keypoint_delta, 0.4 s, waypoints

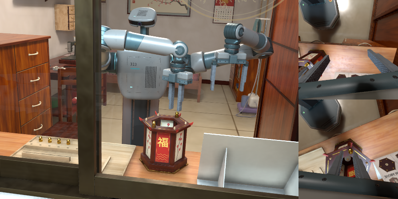R 134 414 1306, 0 100 0, 78 0 -62, 32. L 376 334 1377, 0 100 0, 100 0 5, 128. Base. Camera 655, 1 28 96, 100 -4 0

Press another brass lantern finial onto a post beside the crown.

R333512524513499511487499488 L499500500 B500500500
